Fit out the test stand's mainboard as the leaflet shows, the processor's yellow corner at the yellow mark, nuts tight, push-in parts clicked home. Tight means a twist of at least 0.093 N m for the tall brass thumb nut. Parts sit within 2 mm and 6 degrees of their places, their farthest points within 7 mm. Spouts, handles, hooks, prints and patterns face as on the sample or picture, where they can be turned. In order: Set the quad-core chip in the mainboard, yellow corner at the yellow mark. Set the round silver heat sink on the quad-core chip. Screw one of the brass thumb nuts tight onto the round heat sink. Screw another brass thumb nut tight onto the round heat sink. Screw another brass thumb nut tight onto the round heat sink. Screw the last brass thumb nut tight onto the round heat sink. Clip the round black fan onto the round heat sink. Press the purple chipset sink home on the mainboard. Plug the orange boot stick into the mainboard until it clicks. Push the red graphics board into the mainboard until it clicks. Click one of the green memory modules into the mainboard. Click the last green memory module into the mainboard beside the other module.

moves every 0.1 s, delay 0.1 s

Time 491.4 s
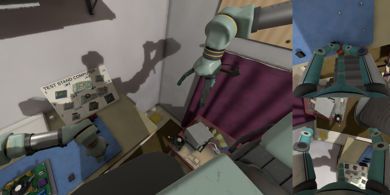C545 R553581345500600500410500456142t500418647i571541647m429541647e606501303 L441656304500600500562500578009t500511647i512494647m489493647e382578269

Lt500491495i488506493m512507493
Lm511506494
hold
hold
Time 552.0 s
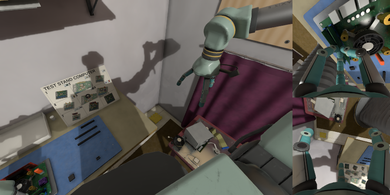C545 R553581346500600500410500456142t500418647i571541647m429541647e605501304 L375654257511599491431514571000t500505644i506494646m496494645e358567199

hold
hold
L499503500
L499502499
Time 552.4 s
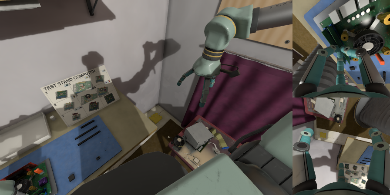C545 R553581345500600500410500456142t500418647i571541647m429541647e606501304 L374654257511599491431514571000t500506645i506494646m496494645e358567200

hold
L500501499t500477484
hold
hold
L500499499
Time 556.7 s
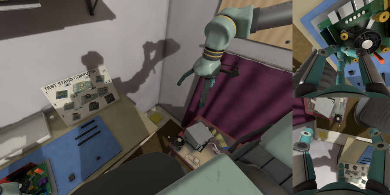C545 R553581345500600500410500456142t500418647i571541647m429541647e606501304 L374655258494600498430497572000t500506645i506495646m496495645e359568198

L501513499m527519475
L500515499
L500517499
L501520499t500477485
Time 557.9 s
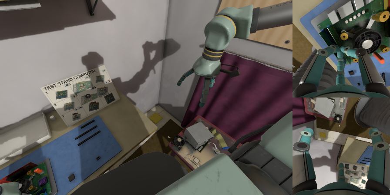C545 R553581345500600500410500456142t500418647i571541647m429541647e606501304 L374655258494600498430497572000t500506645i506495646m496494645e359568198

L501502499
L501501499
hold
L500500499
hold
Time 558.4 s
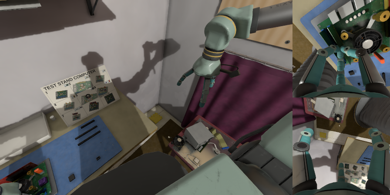C545 R553581345500600500410500456142t500418647i571541647m429541647e606501304 L375655258494600498430497572000t500506645i506495646m496495645e359568198

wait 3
L501501499
hold
hold
L501498499
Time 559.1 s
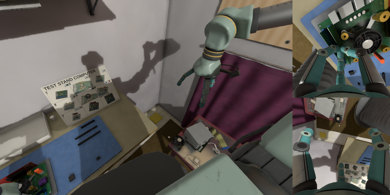C545 R553581345500600500410500456142t500418647i571541647m429541647e606501304 L375655258494600498430498572000t500506645i506495646m496495645e359568198

L501495499499500500500
L500493499499500498500
L501493499498500495500
L500493498497500492500
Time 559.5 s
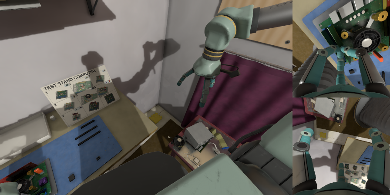C545 R553581345500600500410500456142t500418647i571541647m429541647e606501304 L375653258495600497430499572000t500506645i506495646m496495645e359568197

L501493498497500491500
L500493498497500491500
L501493499498500492500
hold
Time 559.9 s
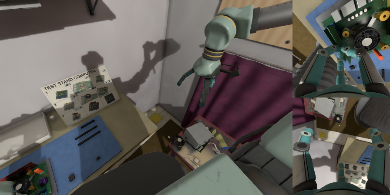C545 R553581345500600500410500456142t500418647i571541647m429541647e606501304 L375651257506600493431509572000t500506645i506495646m496495645e359566197

L501498499499500497500
hold
hold
hold
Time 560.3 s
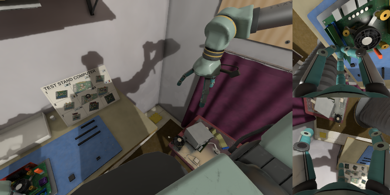C545 R553581345500600500410500456142t500418647i571541647m429541647e606501304 L375649257510599492431512572000t500506645i506495646m496495645e359566197

L499502498503500498500
L498504498506500496500
L498506498505500496500
L499506499
L500505499
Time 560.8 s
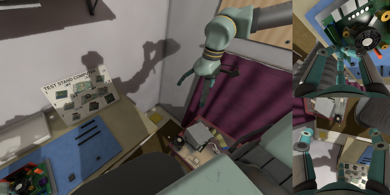C545 R553581345500600500410500456142t500418647i571541647m429541647e606501304 L375650257513599497432511572000t500506645i506495646m496495645e359565194

L501503498
L501502498
L500502498
L501503499499500502500
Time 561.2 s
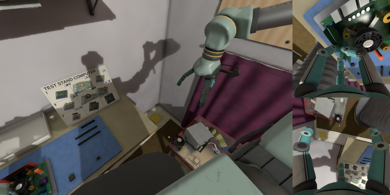C545 R553581345500600500410500456142t500418647i571541647m429541647e606501304 L375651256514599497432512572000t500506645i506495646m496495645e359566194

L501505500497500504500
L502506501495500506500
L502506501494500507500
L502507501494500506500
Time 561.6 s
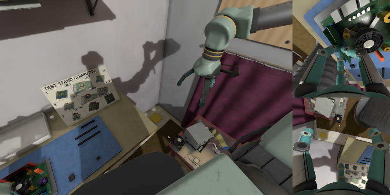C545 R553581345500600500410500456142t500418647i571541647m429541647e606501304 L375652257510599494431511572000t500506645i506495646m496495645e359567196

L503507501495500506500
L502506501
L502506501
hold
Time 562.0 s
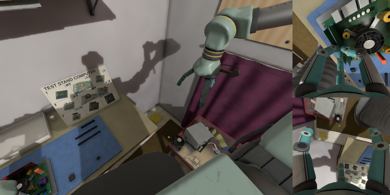C545 R553581345500600500410500456142t500418647i571541647m429541647e606501304 L375653257503599489431510571000t500506645i506495646m496494645e358568201

hold
hold
L501506500
L501508500499500500500
L502510500
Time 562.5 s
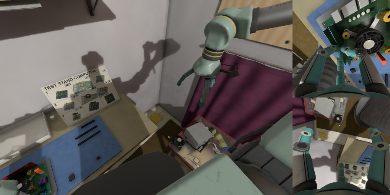C545 R553581345500600500410500456142t500418647i571541647m429541647e606501304 L375653257503599488430510571000t500506645i506495646m496494645e358568201

L502512500
L502514500
L501515499
L501516499t500478485
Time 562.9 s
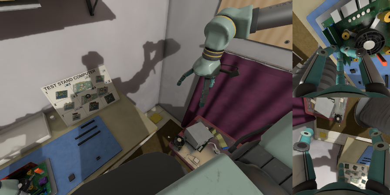C545 R553582345500600500410500456142t500418647i571541647m429541647e605501304 L375654258503599488430511571000t500505644i506494646m496493645e358569202

L501518499
L501518498
L501521498
L498502500500500500500
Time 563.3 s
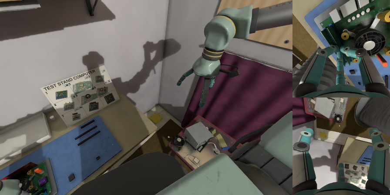C545 R553582346500600500410500456142t500418647i571541647m429541647e605501305 L374655258502599489430509571000t500505644i506494646m496493645e358570202

hold
hold
hold
hold
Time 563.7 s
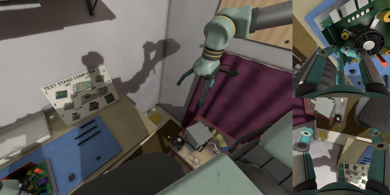C545 R553581346500600500410500456142t500418647i571541647m429541647e606501304 L375655258502599489430509571000t500505644i506494647m496494645e358569201

hold
hold
hold
L499502500
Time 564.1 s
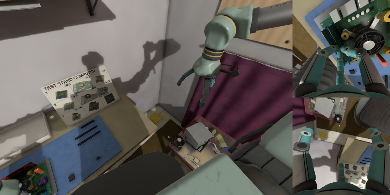C545 R553581345500600500410500456142t500418647i571541647m429541647e606501304 L375655258502599489430509571000t500506645i506494646m496494645e358569202

L499501499
hold
L499501499
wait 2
L500500499
hold
Lt500477484
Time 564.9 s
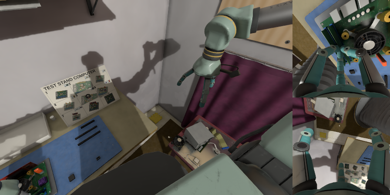C545 R553581345500600500410500456142t500418647i571541647m429541647e606501304 L375654258502599489430509571000t500506645i506495646m496494645e359569201

L500499500
hold
L500498499
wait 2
L500499499501500500500t500482488i476516480m522515482
L500500499503501501500t500494497i491506495m508506495
L500499498506502502500t500501500i501500500m499500500
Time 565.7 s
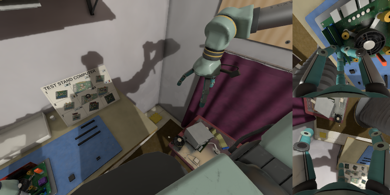C545 R553581345500600500410500456142t500418647i571541647m429541647e606501304 L375654257502599489430509571000t500506645i506495646m496494645e359569201

L501499497509504502500t500502500i502499500m498499500
L501499497510504502500
L501500498508503502500
L500500499505502501500
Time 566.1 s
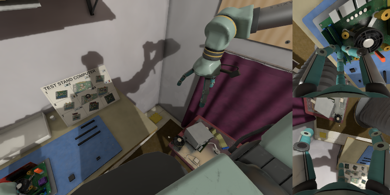C545 R553581345500600500410500456142t500418647i571541647m429541647e606501304 L375654257499600498432501574004t500510646i508493647m493493646e359568196

Lt500499499
L500500500
L500499500i499501499
L500495499
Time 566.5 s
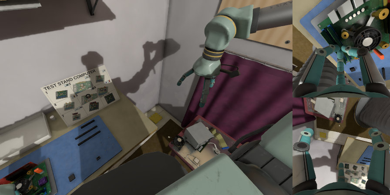C545 R553581345500600500410500456142t500418647i571541647m429541647e606501304 L375654257499600502434498575004t500509645i508493647m493493646e359567194

L501491499
L502483498
L503478497t500500501i501500500m499501500
L505474494t500501501i502500500m498501500
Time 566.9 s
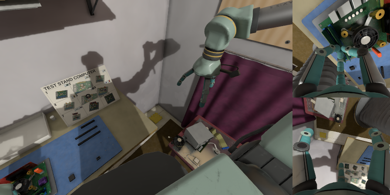C545 R553581345500600500410500456142t500418647i571541647m429541647e606501304 L375651257499600502434498575003t500509645i508494646m493493646e359566193

L506474493t500502501
L506482493m498500501
L503491496
Li500501500
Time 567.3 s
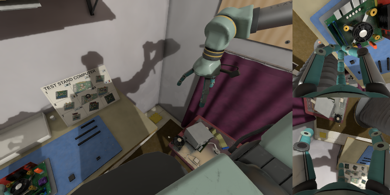C545 R553581345500600500410500456142t500418647i571541647m429541647e606501304 L376643256498600502434497575005t500510646i509494646m491494646e360562190

hold
hold
hold
L506509494499500499500
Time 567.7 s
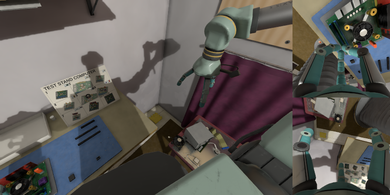C545 R553581345500600500410500456142t500418647i571541647m429541647e606501304 L376641255499600502434498575006t500511646i510494646m490494647e360562189

L511517489t500501500
L515523485499500499500
L514524485
L511524488
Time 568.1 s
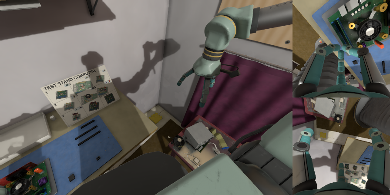C545 R553581345500600500410500456142t500418647i571541647m429541647e606501304 L378644253499600501434499575006t500511646i510494646m490494647e360563189

L507522492
L502515498
L498509502
L497504503
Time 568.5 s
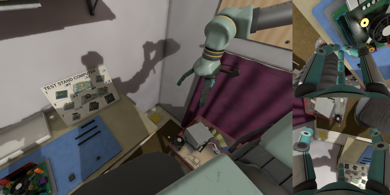C545 R553581345500600500410500456142t500418647i571541647m429541647e606501304 L382653250500600501434499575007t500512646i510494646m490494647e360565189

L497502502
Lt500501501
hold
L501499499
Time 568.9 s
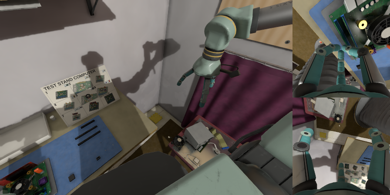C545 R553581345500600500410500456142t500418647i571541647m429541647e606501304 L381653251500600501434499575006t500510645i510494646m490494647e360566190

L502495497t500503502
L503480496
L503468496t500501500
L502471497t500499499
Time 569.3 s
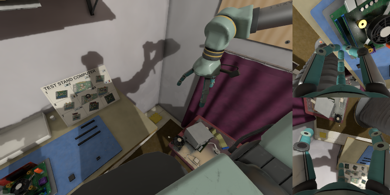C545 R553581345500600500410500456142t500418647i571541647m429541647e606501304 L381651250500600501434499575007t500512647i510494646m490494647e360565189

L502484498
hold
L500500500
hold
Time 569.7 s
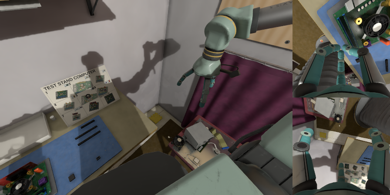C545 R553581345500600500410500456142t500418647i571541647m429541647e606501304 L382643250500600501434499575007t500512646i510494646m490494647e360562187

hold
hold
L501512500
L500523500
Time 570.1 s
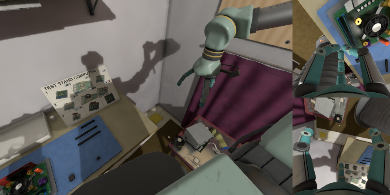C545 R553581345500600500410500456142t500418647i571541647m429541647e606501304 L382643250500600501434499575007t500512646i510494646m490494647e361562187

L500528501
L499525501500500500500
L499517501
L498510502
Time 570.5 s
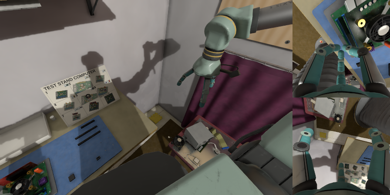C545 R553581345500600500410500456142t500418647i571541647m429541647e606501304 L381651250500600501434499575007t500512646i510494646m490494647e360565189

L498504502500500500500
hold
Lt500502501
hold
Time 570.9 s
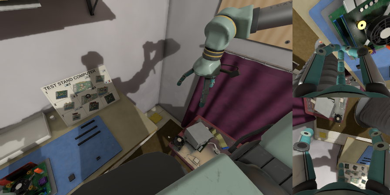C545 R553581345500600500410500456142t500418647i571541647m429541647e606501304 L381653251500600500434500575005t500510646i510494646m490494647e360566190

L501499499t500503502
L502495497
L503480497t500503502
L503468497
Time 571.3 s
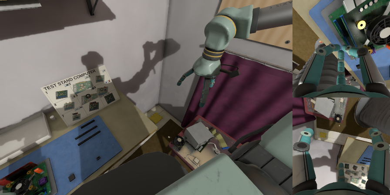C545 R553581345500600500410500456142t500418647i571541647m429541647e606501304 L381653251500600500434500575006t500511647i510494646m490494647e360566190

L502471497t500500499
L501484498t500499499
hold
hold
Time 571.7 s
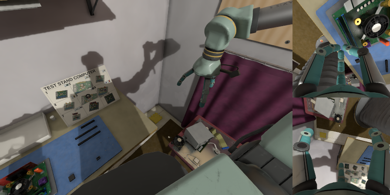C545 R553581345500600500410500456142t500418647i571541647m429541647e606501304 L381644250500600501434500575007t500512647i510494646m490494647e360562187

hold
hold
hold
L501493499t500504500i504498500m496498500
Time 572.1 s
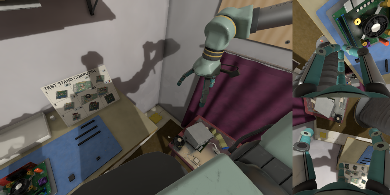C545 R553581345500600500410500456142t500418647i571541647m429541647e606501304 L381644250500600500434500575007t500512647i510494646m490494647e360562187

L501484499t500512500i511493500m489494500
L500472499t500515500i514492500m486493500
L500465499m489494500
L501461499
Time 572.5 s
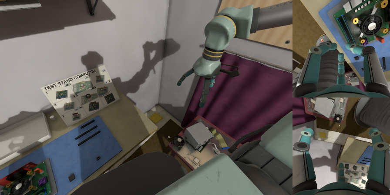C545 R553581345500600500410500456142t500418647i571541647m429541647e606501304 L381637250500600501434500575031t500525647i520488646m480488647e361561186

L501461499t500502500
L501466499
L501473499
L500484499
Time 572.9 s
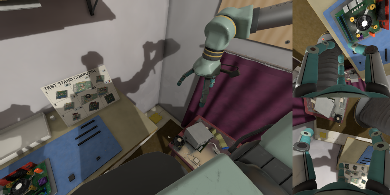C545 R553581345500600500410500456142t500418647i571541647m429541647e606501304 L381625250500600501434500575039t500528647i524486646m476486647e361557183

L501493499
hold
hold
hold
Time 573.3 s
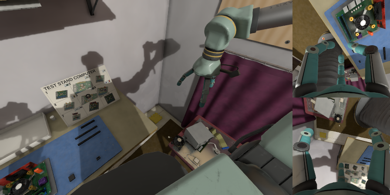C545 R553581345500600500410500456142t500418647i571541647m429541647e606501304 L381621250500600500434500575040t500528647i524486646m476486647e361556183

hold
hold
hold
hold
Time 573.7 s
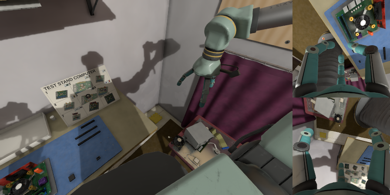C545 R553581345500600500410500456142t500418647i571541647m429541647e606501304 L381621250500600500434500575040t500528647i524486646m476486647e361556183

hold
hold
hold
hold
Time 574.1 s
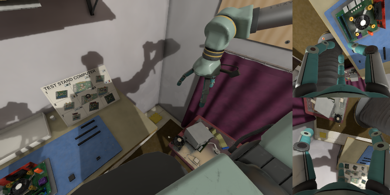C545 R553581345500600500410500456142t500418647i571541647m429541647e606501304 L381621250500600500434500575040t500528647i524486646m476486647e361556183

done
